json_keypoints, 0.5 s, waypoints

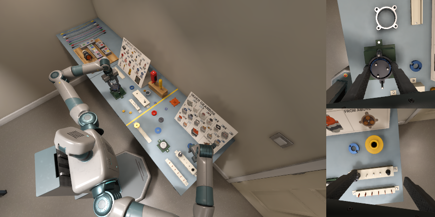R 602 -239 153, 0 0 -100, 0 -100 0, 128. L 295 629 105, 0 0 -100, 95 31 0, 58. Base. Camera 345 -317 1173, 20 45 -87, 91 -42 -1
{"right": {"points": [602.7, -238.7, 272.5, 602.5, -164.9, 152.4, 602.3, -312.9, 152.6]}, "left": {"points": [295.2, 629.0, 225.2, 331.7, 641.0, 105.0, 257.6, 616.8, 105.4]}, "base": [0.0, 0.0, 0.000]}

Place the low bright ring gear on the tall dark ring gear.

{"right": {"points": [602.6, -239.5, 272.5, 602.4, -165.6, 152.5, 602.1, -313.6, 152.6]}, "left": {"points": [292.5, 691.6, 235.2, 340.6, 707.0, 115.1, 243.5, 676.3, 115.4]}}
